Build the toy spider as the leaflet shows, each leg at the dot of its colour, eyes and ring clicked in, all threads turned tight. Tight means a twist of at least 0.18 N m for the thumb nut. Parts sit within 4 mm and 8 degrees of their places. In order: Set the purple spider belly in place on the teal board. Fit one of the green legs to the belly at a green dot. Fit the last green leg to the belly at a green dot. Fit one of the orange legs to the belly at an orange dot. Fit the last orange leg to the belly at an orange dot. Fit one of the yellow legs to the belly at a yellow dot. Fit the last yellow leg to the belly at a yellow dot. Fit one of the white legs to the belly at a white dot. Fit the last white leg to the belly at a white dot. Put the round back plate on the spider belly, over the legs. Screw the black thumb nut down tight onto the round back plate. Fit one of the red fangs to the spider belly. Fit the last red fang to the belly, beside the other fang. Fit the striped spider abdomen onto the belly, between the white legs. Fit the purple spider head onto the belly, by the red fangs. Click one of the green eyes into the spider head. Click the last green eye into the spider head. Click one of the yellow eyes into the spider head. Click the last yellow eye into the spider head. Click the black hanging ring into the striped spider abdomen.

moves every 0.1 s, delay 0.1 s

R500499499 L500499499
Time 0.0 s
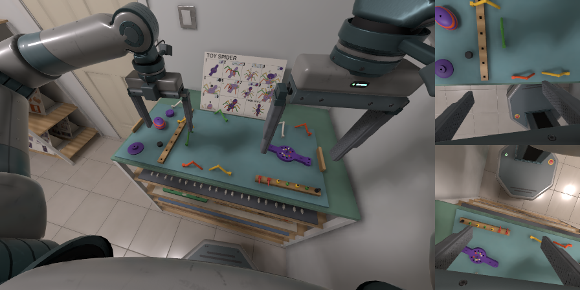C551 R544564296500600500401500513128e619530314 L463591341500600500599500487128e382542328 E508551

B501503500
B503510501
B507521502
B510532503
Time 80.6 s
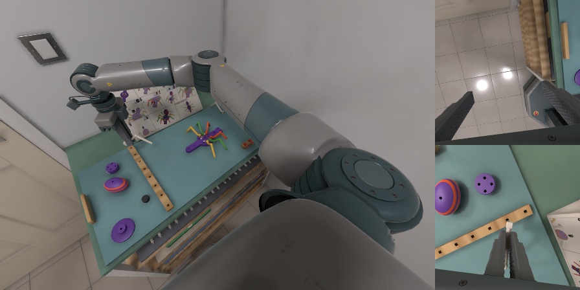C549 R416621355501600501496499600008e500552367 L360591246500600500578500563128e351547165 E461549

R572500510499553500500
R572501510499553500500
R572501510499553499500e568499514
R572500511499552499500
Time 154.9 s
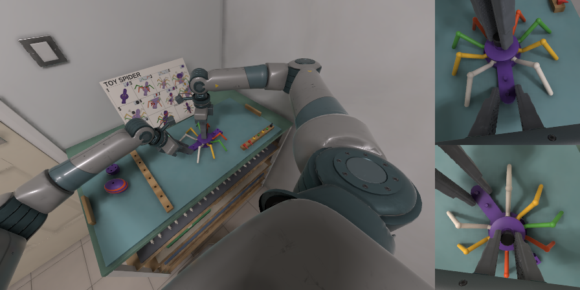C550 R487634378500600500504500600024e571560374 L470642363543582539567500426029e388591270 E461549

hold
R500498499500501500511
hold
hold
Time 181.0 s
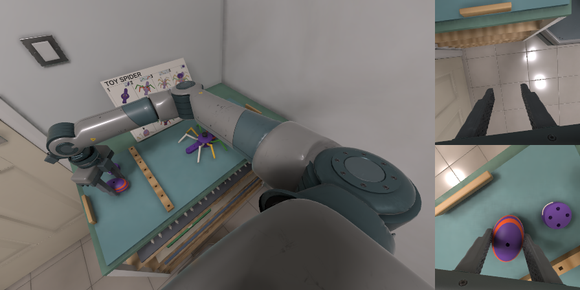C549 R406642316500600500501500600056e482569354 L361619260500600500567500426050e349557176 E461549

R504462502
R509453506500498501500
R520455513500494500500
R532464522500490500500
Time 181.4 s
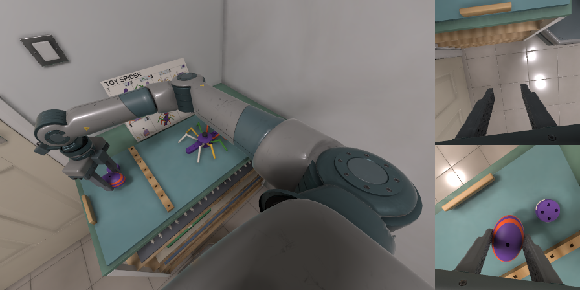C549 R407630317500600500500500600056e483563355 L361619260501600500567500426050e349557176 E461549

R544479531500486499500
R552490538500484499500
R557497540500482499500
R559499541499481499500
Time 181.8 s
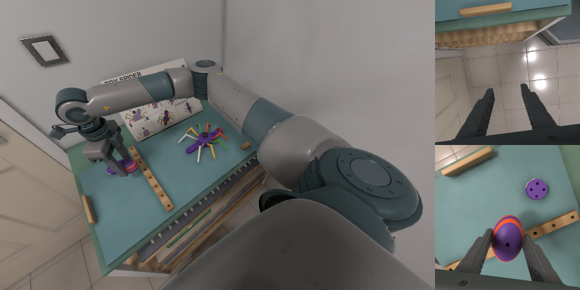C549 R421623328500600501484499599056e495558364 L361619260501600500567500426050e349557176 E461549

R560499541500481499500
R560499541500481499500
R560499541500481500500e566496518
R559499541500481500500
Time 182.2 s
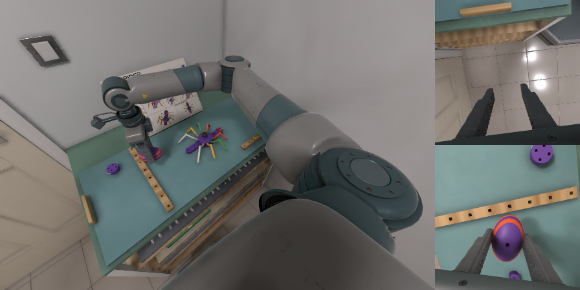C549 R440623341500600500462500593056e516558373 L361619260501600500567500426050e349557176 E461549

R559499542500482499500
R558500541500482499500
R554503538500483499500
R548508533500485500500
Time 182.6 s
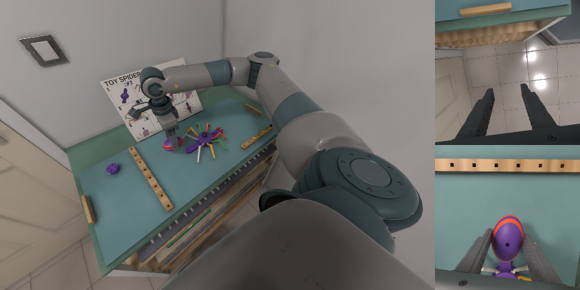C549 R459623356500600500443500582056e539556377 L361619260501600500567500426050e349557176 E461549

R537518525500488500500
R526527518500492499500
R515527510
R508521504501498500500
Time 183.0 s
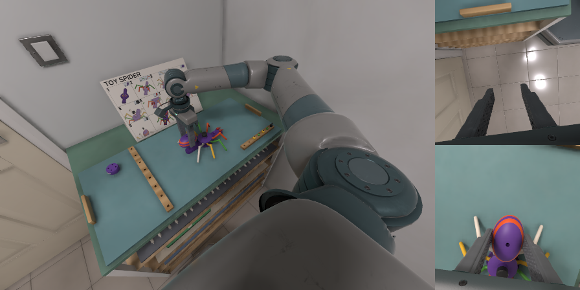C549 R471629364500600500433500574056e554559377 L361619260500600500567500426050e348557176 E461549

R503512501
hold
R501501499500500500500
hold
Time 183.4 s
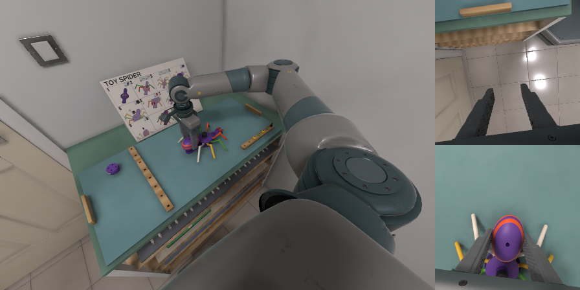C549 R472634365500600501432499573056e556562377 L361619260500600500567500426050e348557176 E461549

hold
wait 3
R500499499
hold
hold
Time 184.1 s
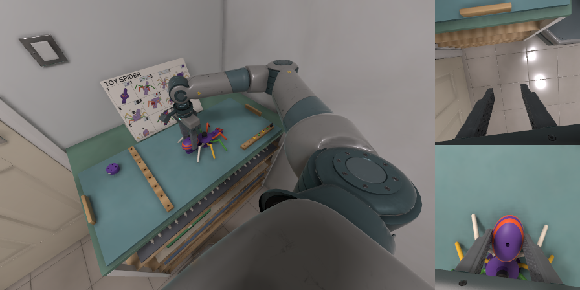C549 R472634365500600500432500573056e556562377 L361619260500600500567500426050e348557176 E461549

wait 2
R500501500
R500503500
R500505500
R501505500
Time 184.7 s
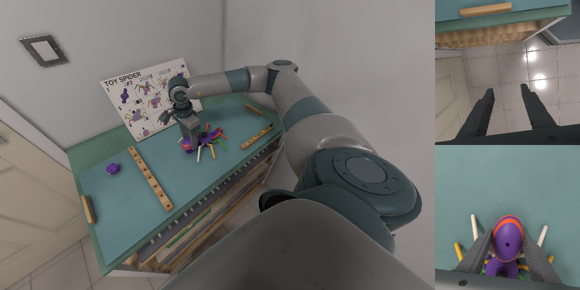C549 R471634365500600500432500573056e556562377 L361619260500600500567500426050e348557176 E461549

R501506500
R501506500e497499500
R501506500e497499500
R500504500e497500500
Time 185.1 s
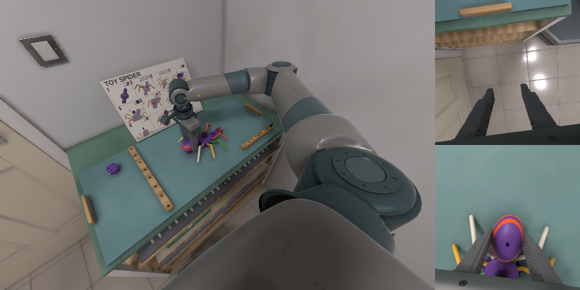C549 R472637365500600500432500573056e555563377 L361619260500600500567500426050e348557176 E461549

R501502499
hold
hold
hold
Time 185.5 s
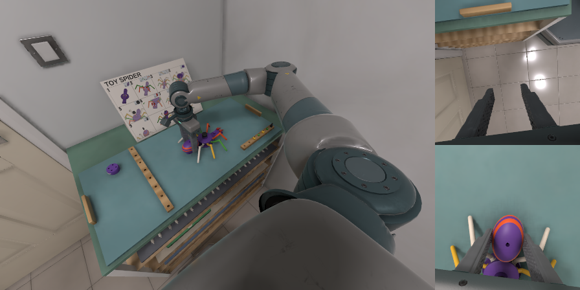C549 R471638365500600500432500573056e555563377 L361619260500600500567500426050e349557176 E461549

R501499500501500500510
R501499500501500500507
hold
hold
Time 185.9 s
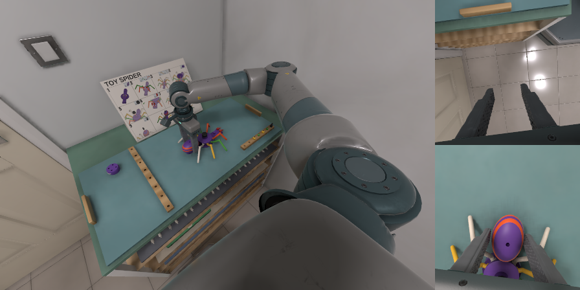C549 R472638365500600501432499573063e555563377 L361619260500600500567500426050e348557176 E461549

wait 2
R501490499
R500479499
R494469497
R486466494499499500500
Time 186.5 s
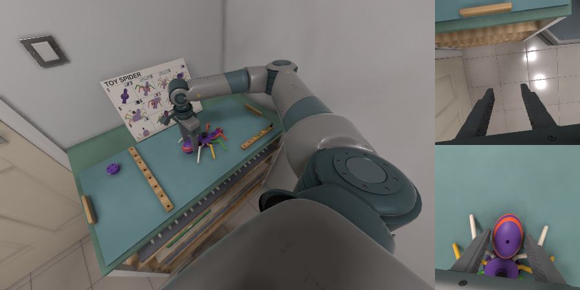C549 R471634365500600501432499573063e555562377 L361619260500600500567500426050e348557176 E461549

R472473488499497500500
R458483483500495500500
R446493478500494499500
R438497476500493500500
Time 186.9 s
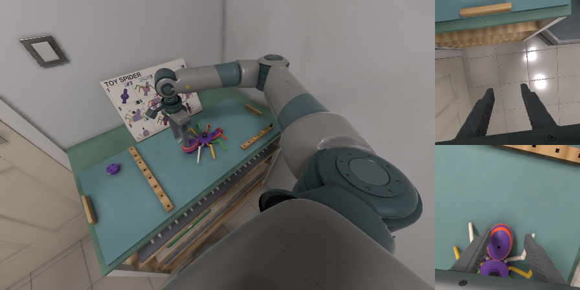C549 R461626361500600501429500571063e547558377 L361619260500600500567500426050e348557176 E461549

R435498474500493500500
R434499474500492501500e429498487
R435499474500492501500e430499483
R435499474500492501500e433498480
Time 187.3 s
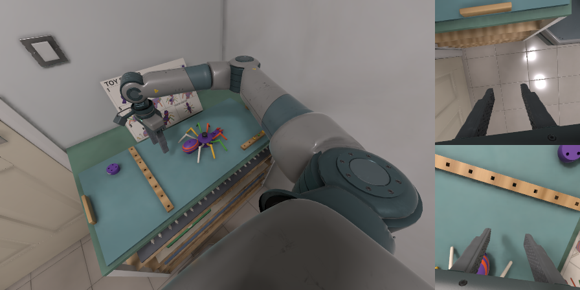C549 R440626353501600500424501565063e524559375 L361619260500600500567500426050e349557176 E461549

R435499474500493501500e434501476
R434500474500493501500
R434499474500493501500
R435500474500492501500
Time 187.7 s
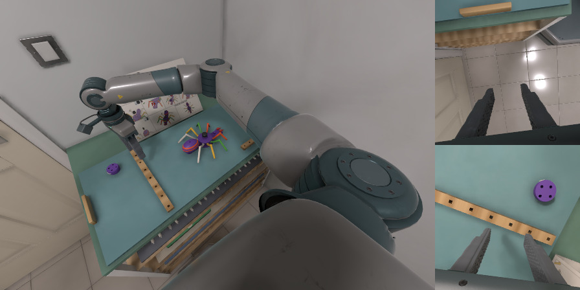C549 R417626344501600500418501558063e502558367 L361619260500600500567500426050e349557176 E461549

R440501476501493501500
R447504479501494502500
R459512484501495502500
R470521489
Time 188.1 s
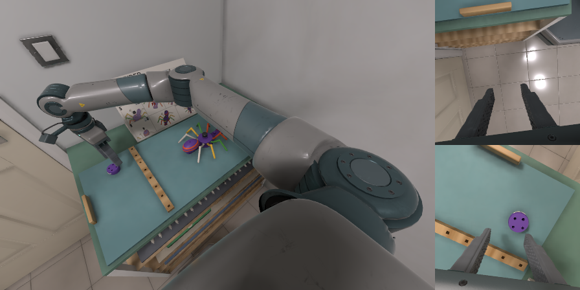C549 R398627336501600500414501551063e482558355 L361619260500600500567500426050e349557176 E461549

R483523494500498501500
R493519498
R498511499
R501505500
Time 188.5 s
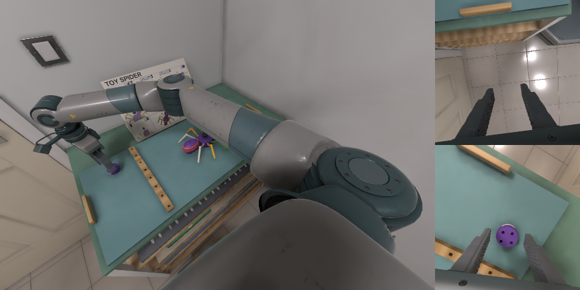C549 R391634334501600500413501549063e475562349 L361619260500600500567500426050e349557176 E461549

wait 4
R502499500
hold
hold
R502506500
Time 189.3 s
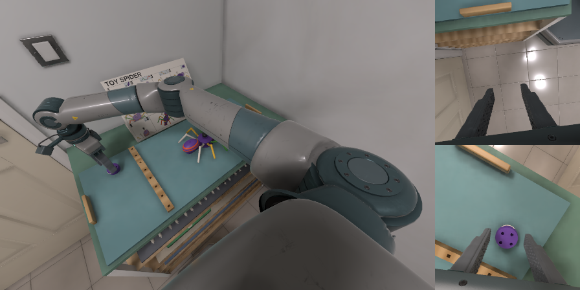C549 R391635334500600500413500549063e475563349 L361619260500600500567500426050e349557176 E461549

R503514500
R503519500
R502519500
R501516500
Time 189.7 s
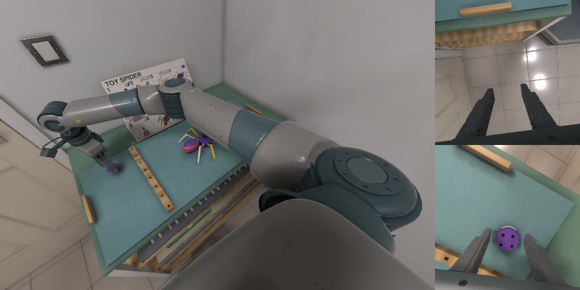C549 R392639334500600500413501549063e475565349 L361619260500600500567500426050e349557176 E461549

R501511500
R501506500
hold
hold
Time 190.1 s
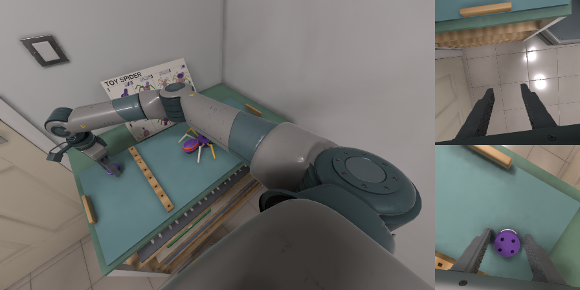C549 R392643334500600500413501549063e475567348 L361619260500600500567500426050e349557176 E461549

R501499500500500501460
R501499500500500500460
R502498500500500500460
R502498499500500500490
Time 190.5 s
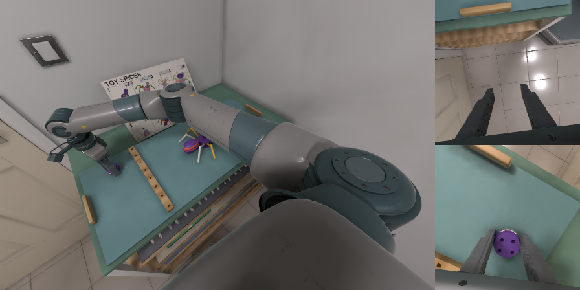C549 R391644334500600500413500549047e475568349 L361619260500600500567500426050e349557176 E461549

R501498499500500500490
R501499500500500500490
hold
hold
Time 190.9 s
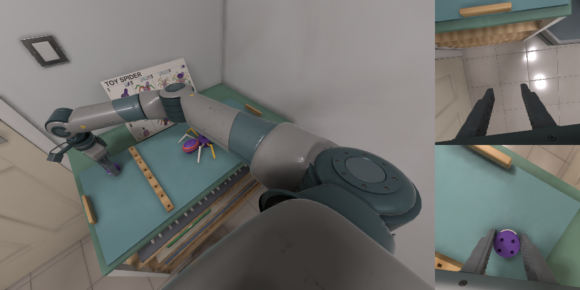C549 R391644334500600500413501549047e475568348 L361619260500600500567500426050e349557176 E461549

hold
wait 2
R502488500
R502476500
R505460502500503501500
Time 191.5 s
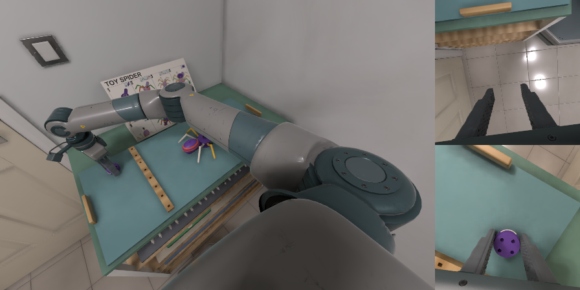C549 R392642334500600500413501549047e475567348 L361619260500600500567500426050e349557176 E461549

R511452504500509500500
R524456511500520500500
R538467518500532500500
R551481526500544500500
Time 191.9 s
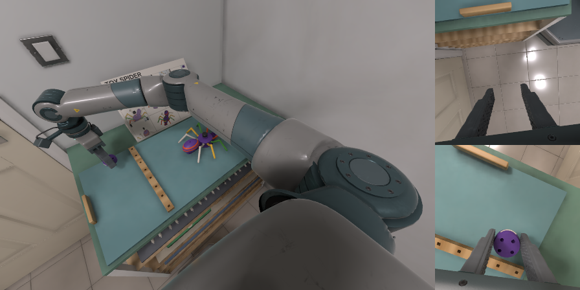C549 R396628336500600500420500561047e479560352 L361619260501600500567500426050e349557176 E461549

R560491530499553500500
R565497532499557500500
R567499533499559499500
R567499533499560499500
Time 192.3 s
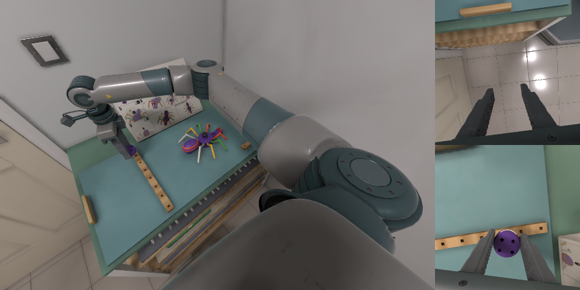C549 R415625346499600500468499595047e496558364 L361619260501600500567500426050e349557176 E461549

R567500534499560499500
R567500534499560500500
R567500534500560500500
R567499533500559499500
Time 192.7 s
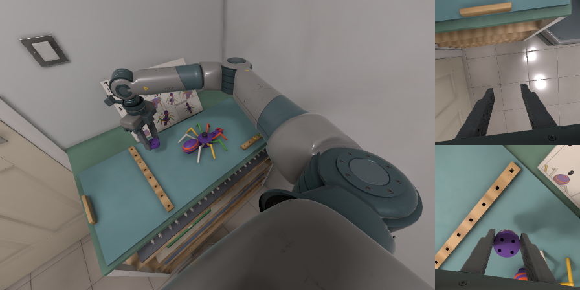C549 R436625358499600500536500593047e518559373 L361619260501600500567500426050e349557176 E461549

R567499533500559499500
R567499533499559499500
R567500534499560500500
R567500534500560500500e563497499
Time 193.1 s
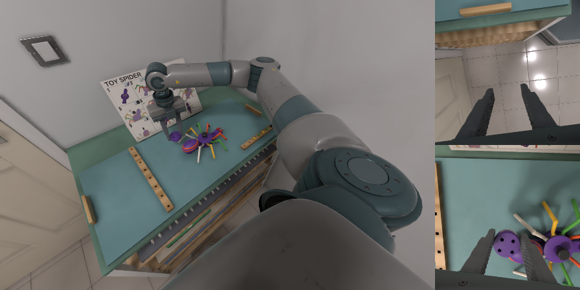C549 R458625369499600500587500549047e541560377 L361619260501600500567500426050e349557175 E461549

R566499534500560500500
R566499533500559499500
R565499532500558499500
R561502530500554499500
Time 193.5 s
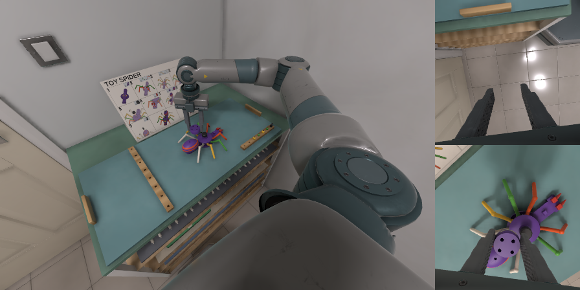C549 R480625381499600500598501482047e563559376 L361619260500600500567500426050e348557176 E461549

R554506527500549500500
R543518521500538500500
R531527515500528500500
R518528508500516500500
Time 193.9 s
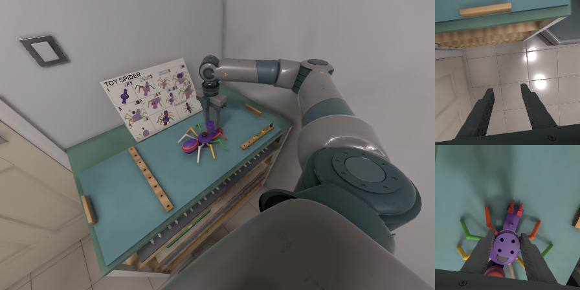C549 R497628390500600500575500434047e579560372 L360619260500600500567500426050e348557176 E461549

R509522504
R503512501
R501505499
hold
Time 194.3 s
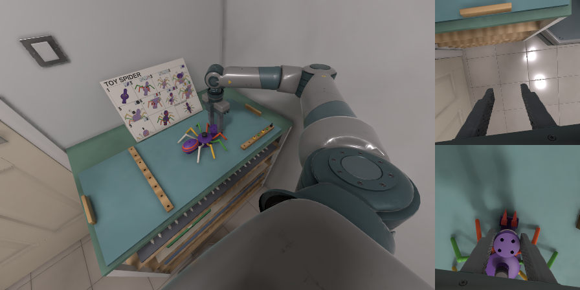C549 R500636391500600500568500427047e583563371 L361619260500600500567500426050e348557176 E461549

hold
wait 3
R499499499
hold
R499499499
